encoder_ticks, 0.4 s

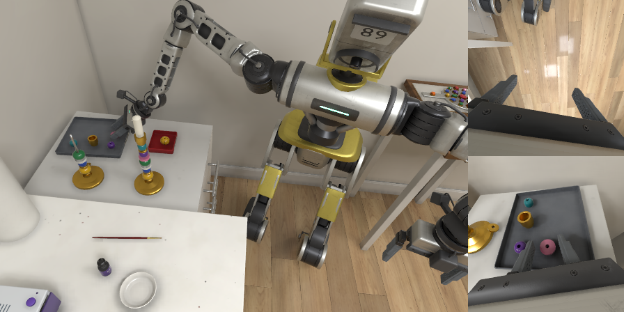R joints 53 116 -116 104 -18 -30 -36, 169 -699 31, 42 -64 -65, -84 -55 1, 46. L joints 102 65 -89 119 100 -98 54, 373 265 218, 0 0 -100, 0 100 0, 110. Torso joints 261. Base. Camera 789 -37 819, -65 -21 -73, -38 92 8
2656,3364,730,3226,1838,1702,1636,46,3204,2791,1037,3398,3184,935,2663,110,261,0,0,2048

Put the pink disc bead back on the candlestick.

2670,3346,705,3211,1822,1693,1657,46,3204,2791,1037,3398,3184,935,2663,110,261,0,0,2048
